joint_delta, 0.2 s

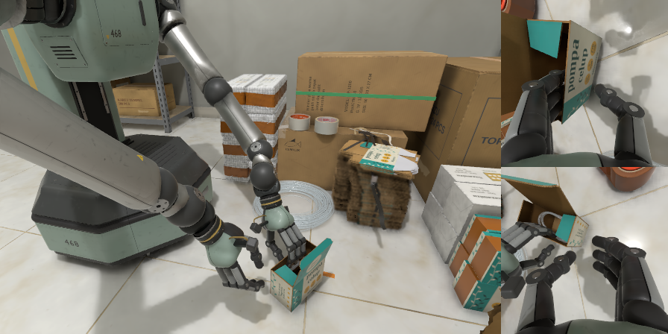R joints 70 54 -126 100 -4 -27 -141, 525 -265 133, 51 19 -84, -13 -95 -29, 25, tips 0 -22 145, 23 20 146, 0 20 146, -23 20 147. L joints 39 -5 -68 41 -23 -29 60, 586 -139 62, 36 -37 -86, -77 40 -50, 30, tips 0 25 145, 23 -22 147, 0 -23 147, -23 -24 147. Torso joints 185. Camera 627 -646 603, -24 86 -46, 97 25 -3

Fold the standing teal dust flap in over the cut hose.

R500500500500500500500501t500500500i500500500m500500500r500500500 L501515494537495481497503t500501500i500497500m500499500r500499500
